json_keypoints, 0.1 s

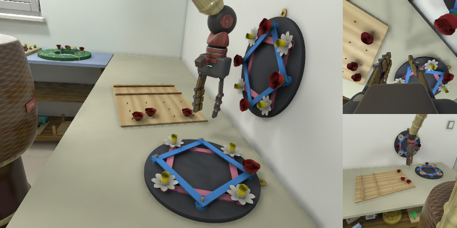R 761 -21 880, 0 -1 -100, 66 -75 1, 54. Base. Camera 513 -656 1161, 18 89 -42, 98 -15 10
{"arm": {"points": [761.1, -19.2, 999.8, 736.8, 7.0, 879.4, 786.0, -48.9, 880.3]}, "base": [0.0, 0.0, 0.000]}

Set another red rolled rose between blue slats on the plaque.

{"arm": {"points": [749.2, 34.5, 998.0, 724.5, 61.6, 877.8, 773.7, 5.8, 878.2]}}
